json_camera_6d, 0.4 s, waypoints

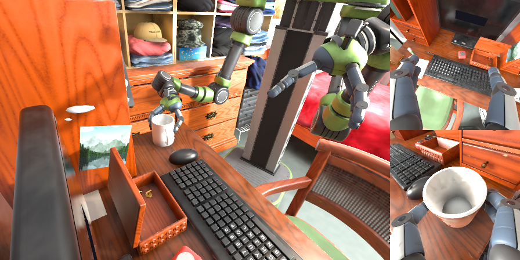R -122 -11 802, -20 87 -45, -98 -16 13, 77, tips 0 -46 145, 12 47 147, -12 49 147. L 221 -51 387, -56 81 -16, -74 -41 52, 126, tips 0 75 145, 12 -74 147, -12 -74 147. Camera 510, 7 -83 -56
{"right": {"position": [-0.122, -0.011, 0.802], "rotation": [-0.039, -0.470, -0.882, -0.980, -0.156, 0.126], "gripper": 0.077, "thumb": [0.000, -0.046, 0.145], "index": [0.012, 0.047, 0.147], "middle": [-0.012, 0.049, 0.147]}, "left": {"position": [0.221, -0.051, 0.387], "rotation": [-0.356, -0.419, -0.835, -0.745, -0.412, 0.525], "gripper": 0.126, "thumb": [0.000, 0.075, 0.145], "index": [0.012, -0.074, 0.147], "middle": [-0.012, -0.074, 0.147]}}

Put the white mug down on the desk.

{"right": {"position": [-0.123, -0.010, 0.804], "rotation": [-0.037, -0.467, -0.884, -0.980, -0.157, 0.124], "gripper": 0.062, "thumb": [0.000, -0.023, 0.142], "index": [0.012, 0.028, 0.145], "middle": [-0.012, 0.028, 0.145]}, "left": {"position": [0.222, -0.050, 0.387], "rotation": [-0.356, -0.417, -0.836, -0.744, -0.415, 0.524], "gripper": 0.126, "thumb": [0.000, 0.075, 0.145], "index": [0.012, -0.074, 0.147], "middle": [-0.012, -0.074, 0.147]}}
